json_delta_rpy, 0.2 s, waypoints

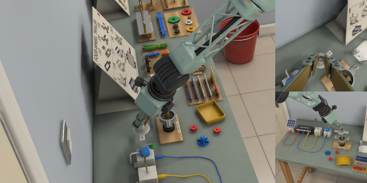R 1103 -226 92, 35 -37 -86, -71 -70 1, 24. Camera 1065 984 1196, 2 -78 -62, -99 8 -14

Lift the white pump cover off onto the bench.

{"arm": {"position": {"x": 7.6, "y": 0.5, "z": -39.0}, "rotation": {"roll": -0.1, "pitch": -1.3, "yaw": 0.5}, "grip": 0.00}}
